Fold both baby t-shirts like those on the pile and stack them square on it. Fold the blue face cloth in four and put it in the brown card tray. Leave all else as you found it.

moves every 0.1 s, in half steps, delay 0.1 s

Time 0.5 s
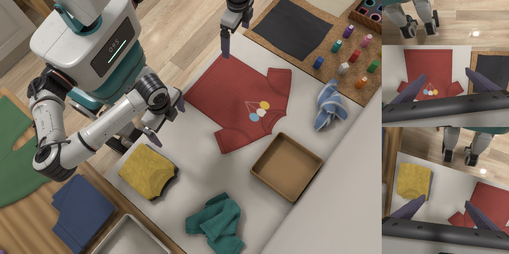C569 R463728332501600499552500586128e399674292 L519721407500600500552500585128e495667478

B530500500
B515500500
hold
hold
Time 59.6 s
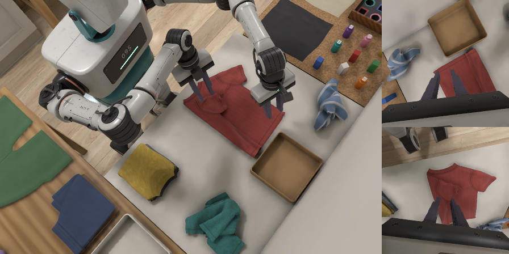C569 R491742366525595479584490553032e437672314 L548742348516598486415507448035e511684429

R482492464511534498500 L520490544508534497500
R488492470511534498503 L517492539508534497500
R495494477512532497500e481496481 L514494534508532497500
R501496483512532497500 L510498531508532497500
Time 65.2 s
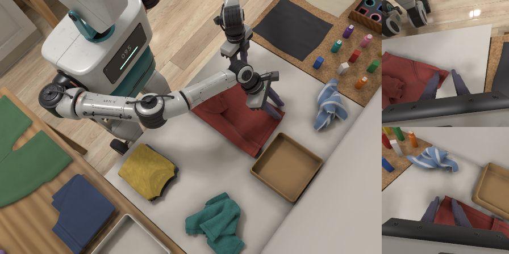C569 R557761358557581482471500404040e452699336 L523762406513598489563500577041e508697488

R499506498500500500493 L500502500500500500493
R499506498501500502486 L499502498500500500486
R498504497 L498502497
R498504497501500502490 L497502495500500500479
R497504495 L497502495
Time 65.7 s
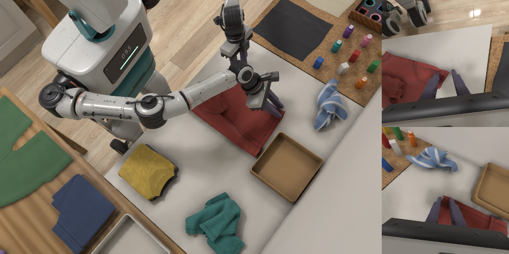C569 R557761357556581482471500404026e452699335 L523762406513598489563500577041e508697488

R499504494500500500493 L498502497500500500490
R497504492 L497502495
R497502492501500502493 L494502494502500499493
R496502490501500502493 L494502494502500499493
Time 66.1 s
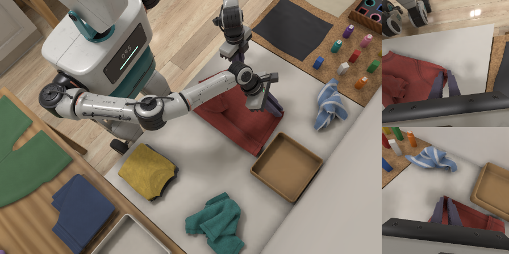C569 R556761356557580482471500404013e452699334 L522762405513598489563500577014e508697487

R496504490 L496502493500500500495
hold
hold
hold
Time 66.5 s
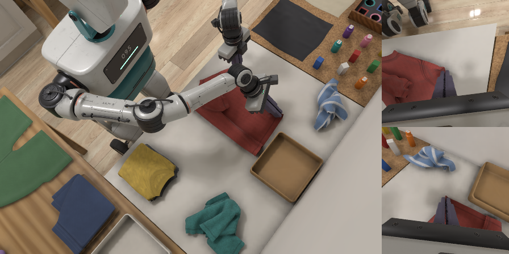C569 R556761355556581483471500404004e451699332 L521762404514598489563500577003e509697486

R498496497500502500500 L494482494499500498500
R497488495501504502500 L491460489498500497500e501480497
R496484493 L486452485497500495500e500472493
R495484496501502502500 L484454482495500496500e502478487
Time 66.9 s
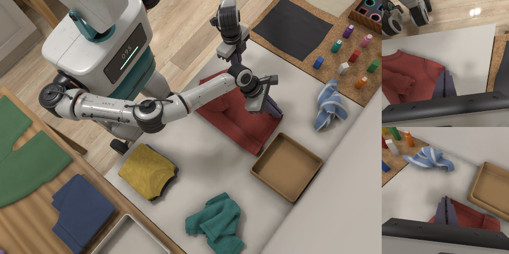C569 R555760354556581482469500405004e451698332 L520758402515598488563500577003e509695486

R493486493501504502500 L482460478495500496500
R494486490 L478464476495500496500
R493488488499506503500 L475466471497500495500
R490488487499508503500 L473468467498500497500
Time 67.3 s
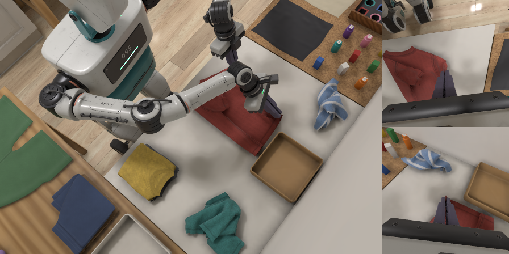C569 R554756352555582482467500405004e451696330 L516749398519597484563500577003e509691483

R487488487501510502500 L470472462496500498500
R487490482502510503500 L464476457495500496500
R487494482502508503500 L463480455495500496500
R488496481500508504500 L463488455495500496500
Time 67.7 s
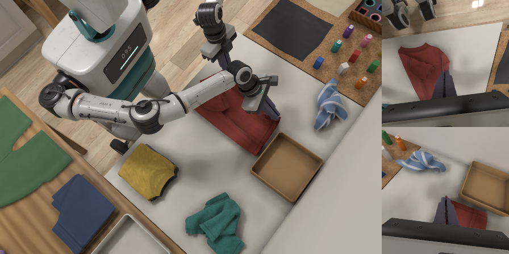C569 R552754350552583479462500408004e450694329 L510743391521596483563500577003e512687474

R488498484500510504500 L463498455495500496500
R489502486501510502500 L465508456497500495500e504480446
R488504484501510502500 L464516457498500497500e503484444
R488506481502510503500 L464522457496500498500
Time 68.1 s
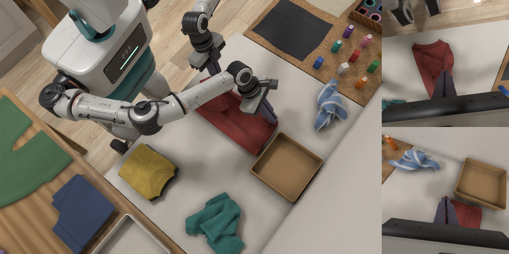C569 R549754346548584476455500411004e450693328 L501742380525595480563500577003e513683462

R489508486502508503500 L466528460496500498500
R490510487501508502500 L470530462496500498500
R490510487501508502500 L472532466496500498500
R489510486501510502500 L477534470
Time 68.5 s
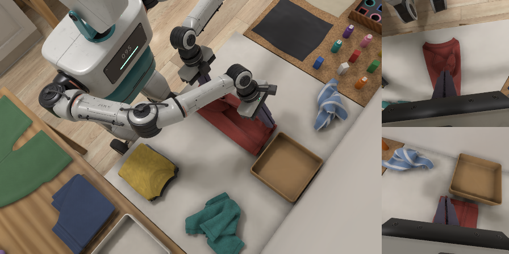C569 R547755342545585474449500414004e449693326 L495747371527594478563500578003e514683450

R491514485499510503500 L480540475499500498500
R493514488499508503500 L482540478499500498500
R496510493501506502500 L490526487
hold
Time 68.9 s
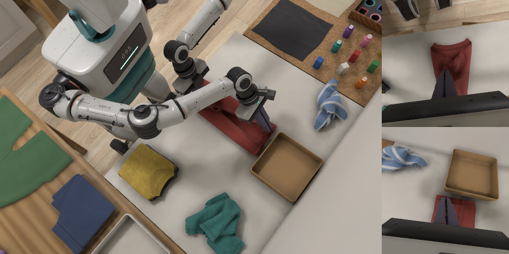C569 R544758339541586471443500418004e449694326 L489756365529593477563500578003e514686440

hold
hold
R503496505 L504490507
R505492509 L510484513
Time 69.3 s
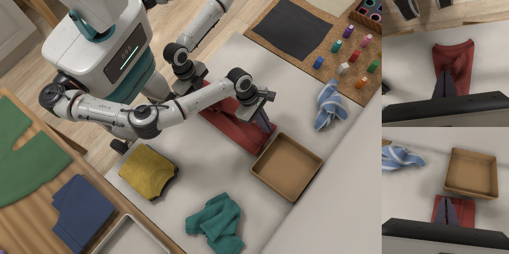C569 R544758339541587471442500419004e449694326 L489757364529593476563500578003e514687440

R505492509 L512484516
R507496507 L511490514
R507500507 L509498511
R504502507 L508506509
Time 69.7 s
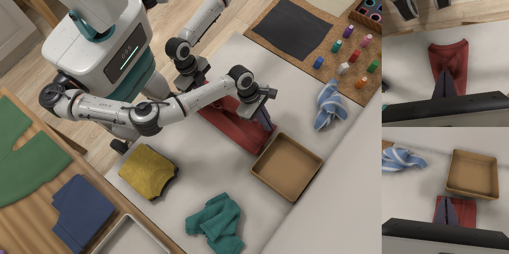C569 R545757340541587471442500419004e450694328 L491754367529593476563500577003e514685445

R503506505 L510512508
R505508504 L509516506
R504506502
L501504502
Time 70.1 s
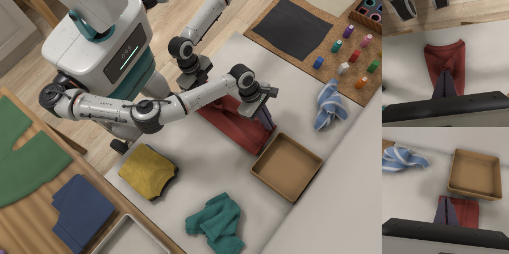C569 R546758342541587471442500419004e451695330 L493756369529593477563500578003e515687447

hold
hold
hold
R494500494 L490498487
R490500487 L481498477
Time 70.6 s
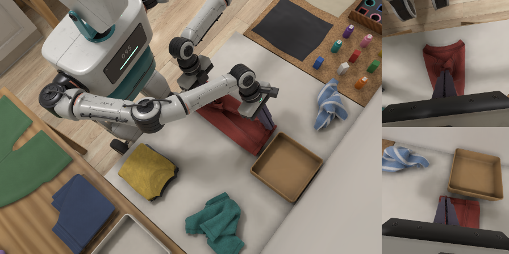C569 R546758342541587471442500419004e451695331 L493757369529593477563500578003e515687447

R489500486 L481498477
R492500491500500500518 L488500484500500500519
R497500495 L492500491
R498500497 L496500493
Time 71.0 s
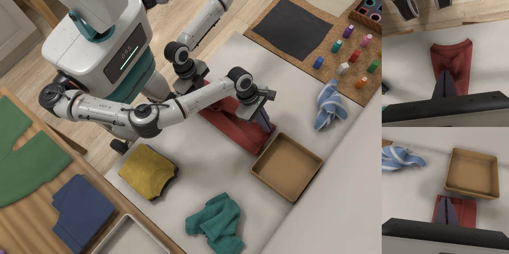C569 R544758340541586471442500419004e449694326 L490756365529593477563500578003e514687441

R494502494 L493500488
R490502487 L488500484
R486500481 L482500478
R482500478 L481500474
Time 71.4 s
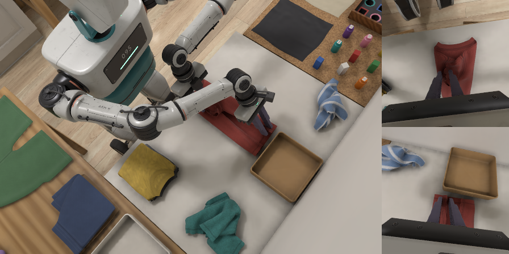C569 R543758338541586471442500419022e449694324 L488756362529593477563500578022e513686437

R481500477 L484500477
R483496480 L488496484
R484480489 L492480495
R482458494 L499460506
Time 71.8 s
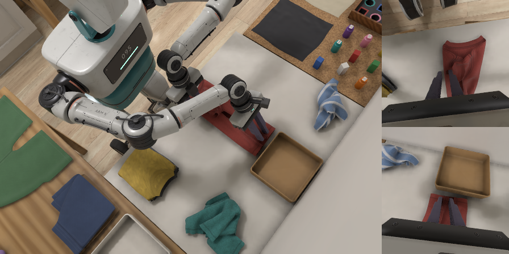C569 R539758333541586471442500419022e446693317 L484756357529593477563500578022e512686431

R478430499 L503434517
R479416504 L504422521
R486442504 L502446515e495466522
L500482504500500500500e498486508
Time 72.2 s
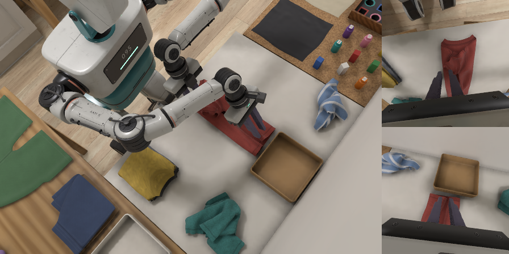C569 R535744333541586471442500419022e442685314 L484743360529593476563500577022e511680435

Le500498500
hold
R496498498500498500503 L502500503498498501503
R474494488499486503500 L511500521495488508500
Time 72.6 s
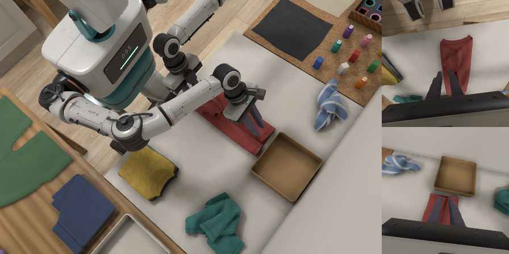C569 R534742333541586471442500419022e442684314 L484741361529593476563500577022e511678436

R450490477501476506505 L520500540491478515505
R441488473501472506500 L522500547488472519500
R441490480500470507503 L522500547488470519508
R442492486501470509500 L520502544488472519500
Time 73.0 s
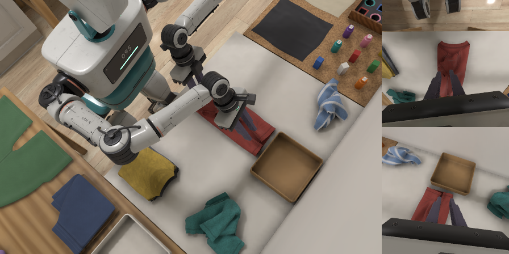C569 R525740329542588477455499411027e434682303 L488741368523594474551511585027e513681448

R443494488501470509500 L519500542488472519500
R445496494501470509500 L516500542489472521500
R445496499501472509505 L513500537489472521505
R448498504500472507500 L511500533488472519500
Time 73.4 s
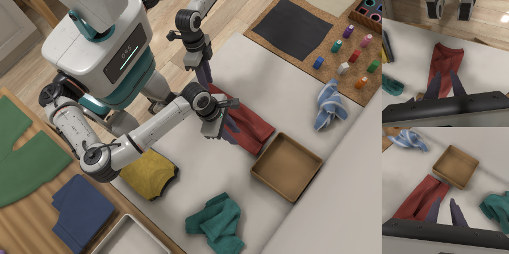C569 R513739326541590487477497403030e423682292 L492741378515594469529525592030e514687466

R450498507501470506500 L507502531488472519503
R452500513501470509500 L505500527490472518500
R454500517501472509505 L502500522491472520500
R457500522501472509500 L500500519489472521500
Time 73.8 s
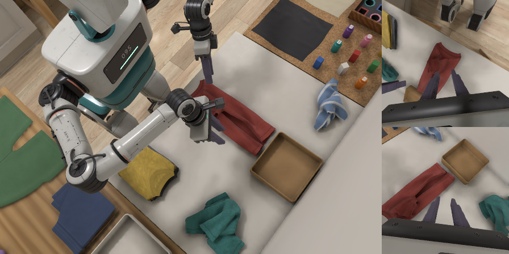C569 R501738328539592496500496400035e415683286 L494741384509593463504536593038e511691479

R457500526500470507500 L495500515488472519500
R459502532499470506500 L491502512495474522500
R461506536498470501500e487498494 L489504509500476526503
R462510542498470501500 L490508506501476525500
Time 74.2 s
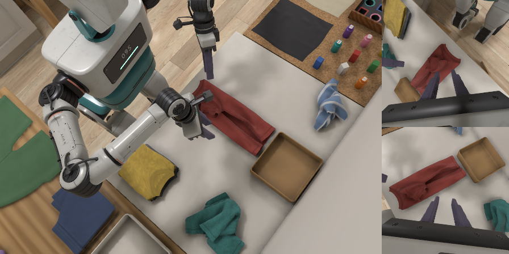C569 R492738334534594504522496403040e412684283 L493741388502591458478541588038e507694488

R463512546498470501500 L488512507501478525500e492500514
R463518554498470501500 L488516507501478528500e491504512
R463522558498470501500 L488518507501476528500
R465524564497470499500 L487520506502478527500
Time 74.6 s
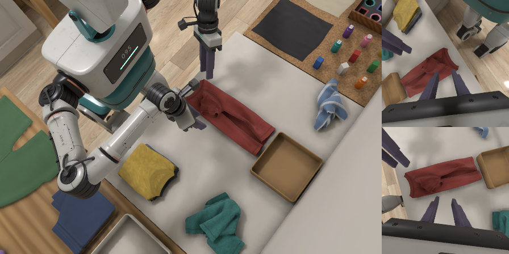C569 R484741344532594510544494410040e411684283 L490743390491591459455534583041e506696491

R467526568497470499500 L487522506501478525500
R468530574498470501500 L484524505501476525500
R468532578497470502503 L482528504502478527500
R472534583497470502500 L481528500501478528500
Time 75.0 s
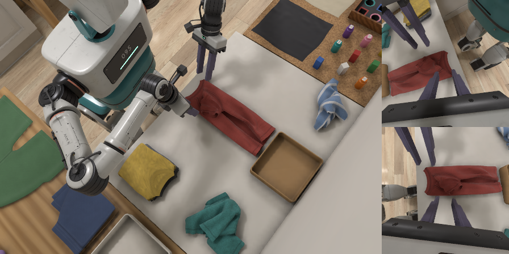C569 R476747359530594515563492423040e416686285 L487748391481588457435522573041e504699494

R475532581498472501500 L483524499500478523500
R484520550500482500500 L488514500501486513500
R493504516502494499503 L496504500500496504500
L499500498
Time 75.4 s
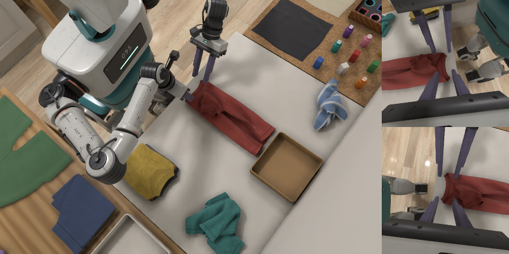C569 R471754375526595518577491437043e426688292 L484753391473585454423509563041e503702497

R500500500500500500500
hold
R502500499
hold
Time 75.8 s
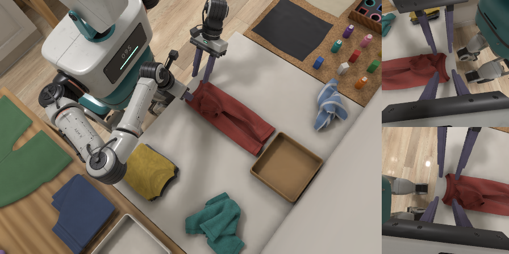C569 R471754375526595519577491437043e426688292 L483753391472585454423509563041e503702497

hold
hold
R503514501e501498502 L503512501
R504528500e503508501 L504524500
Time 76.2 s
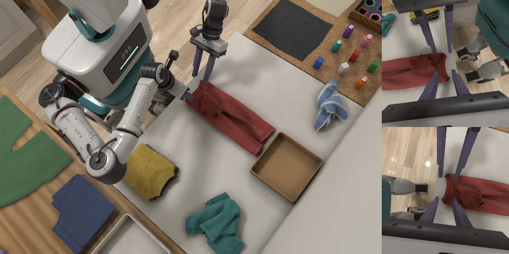C569 R471754375526595519577491437043e426688292 L484754391472585454423509563041e503702497

R504530500 L506526501
R503524501 L503522501
R501520502 L502516499
R500516500 L500514500
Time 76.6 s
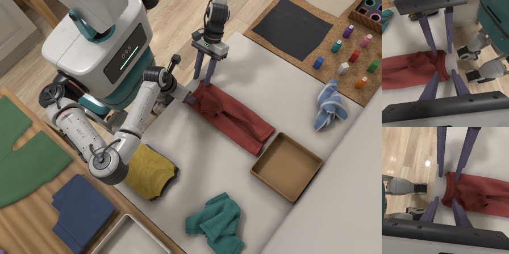C569 R472759375526595519577491437043e427690292 L484758391472585454423509563041e503703497

R500512500 L498514501
R500510500 L500510500
L500506500
L500502500
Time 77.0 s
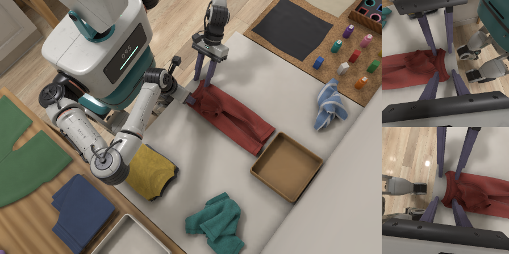C569 R472762375526595519577491437043e427691292 L484761391472585454423509563041e503704497

hold
hold
R499504498500500500492 L500502500500500500494
hold
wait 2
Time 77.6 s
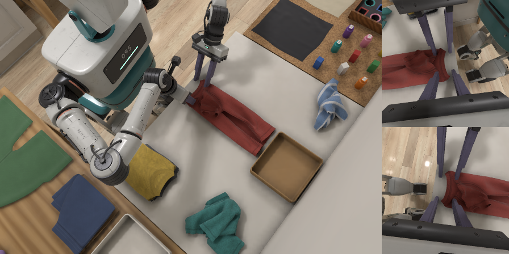C569 R472762375527595519577491437043e427692292 L484761391473585454423509563036e503704497

L500502500
hold
R500504500501500502493 L502502499501500502494
hold
R500504500499500503493 L502502499500500500493
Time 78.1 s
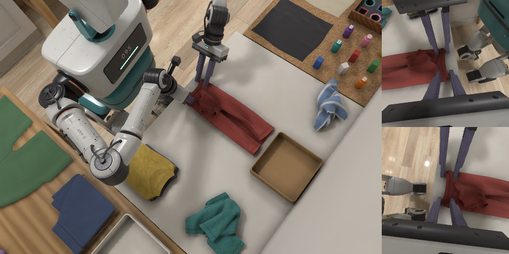C569 R472762375527595519577490437028e427692292 L485761391473584454423509563029e503704497

R501504497
R501504497501500502493 L502504499500500500493
L503504498
R501504497500500500493 L503504498501500502492
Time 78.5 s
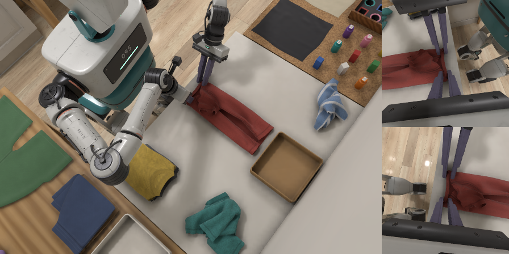C569 R472762374526595519577491437015e427692292 L485761390472584454423509563015e503704497

R502504496500500500493 L505502497501500502492
hold
R501504497499502503495
hold
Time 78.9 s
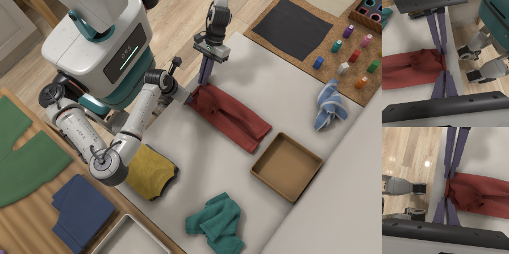C569 R473761374527594519577491437007e426692292 L485761390472584454423509563006e503704496

R502504499
R502504499500500500500
hold
hold
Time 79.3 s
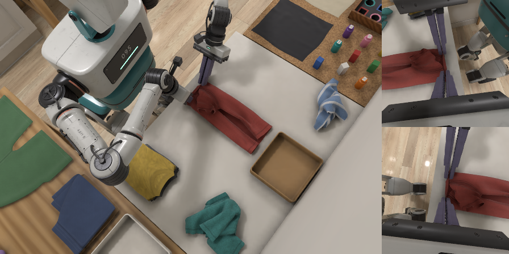C569 R473761374526595519577491437003e427692292 L485761390472584454423508563006e503704496

hold
R501484497 L502484499
R501464497 L503464498
R502454496 L502452496501500497495
R503452498 L502450496e503478493
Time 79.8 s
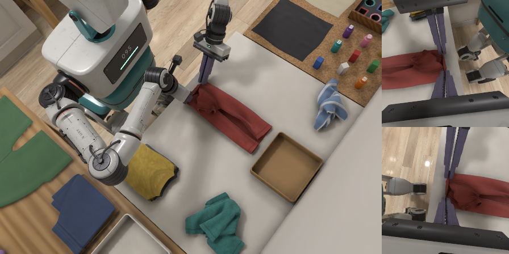C569 R473759374526595519577491437003e426690292 L486759390472584454423508563005e503704496

R503450498 L503450498500500500500
R503448498 L503450498
R504448495 L504448495
R507446493501500502500 L506444494501500502500
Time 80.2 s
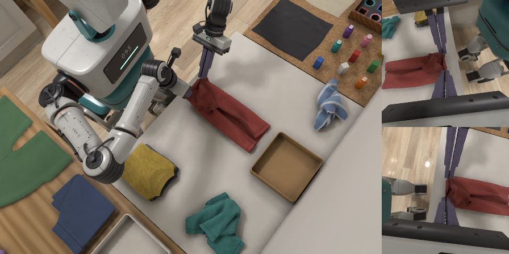C569 R473747373526595519577491437003e425684292 L486746389472585454423509563004e504699495

R509444492 L507444493
R511440491501500502500 L511442491501500502500
R511440491 L513440490501500502500
R512440488501500502500e491472505 L513440487501500502500e510472475
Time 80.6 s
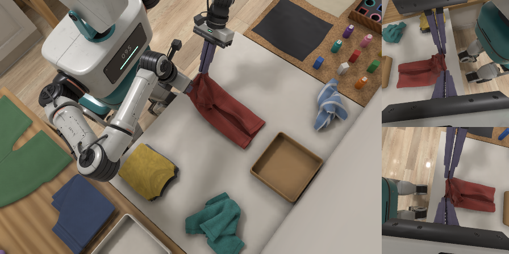C569 R475734372525595519577492437003e423680293 L488734388472585455423508563004e506696491

R513440487 L513440487501500502500
R515440486501500502500 L513440487
R515444486 L515442486501500502500
R513444487 L515444486
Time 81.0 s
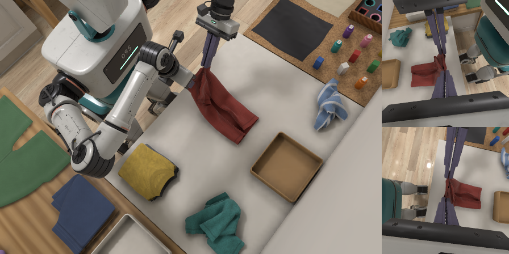C569 R478722369524595520577494437003e422674294 L491722385470585456423506563004e508690485

R515446486 L515446486
R517448485 L515448486
R517450485 L516450483499500498500
R518450484499500498500 L517450482
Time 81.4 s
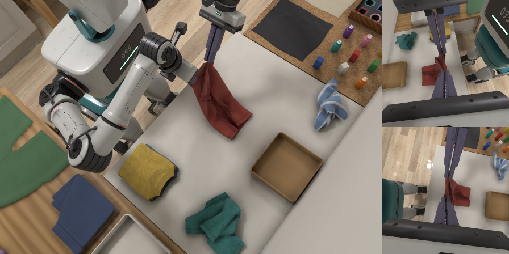C569 R481708366524595520577494437003e422670296 L494708382470585456423505563004e510685478

R519450481 L519450481499500498500e499470472
R519452481499500498500 L519452481
R519452481 L519452481499500498500
R518452480499500498500 L518452480
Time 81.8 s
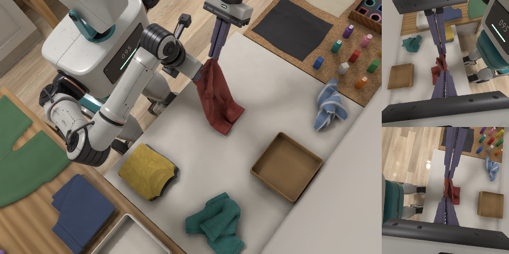C569 R485697362524595520577494437003e422666300 L498697378470585456423506563004e510679471

R516454481 L518454480
R516454481498500497500 L516454481498500497500
R516454481 L515454482
R511454479 L513454480
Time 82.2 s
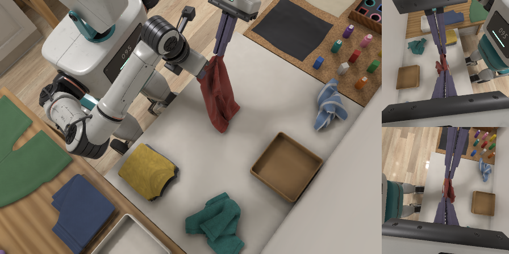C569 R489688358525595520577493437003e423662303 L502688374471585455423507564004e510673463

R507454477496500498500 L509454476499498498500
R502456473e488474515 L502454473495498496500
R497456469498502497500e476466510 L494454468495500496500
R493458466497502495500e474470504 L492458468498500497500
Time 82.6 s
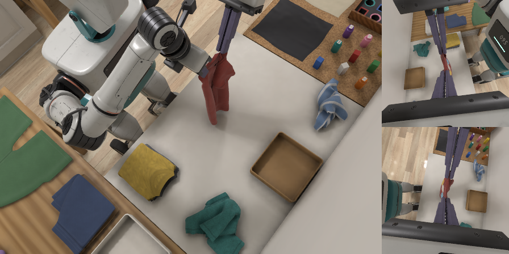C569 R491677353527595518577490438003e422657307 L504676368473584454423510563004e508667456

R494474478e485484502 L495476477
R497492492 L499494491499500498500
hold
L501500502
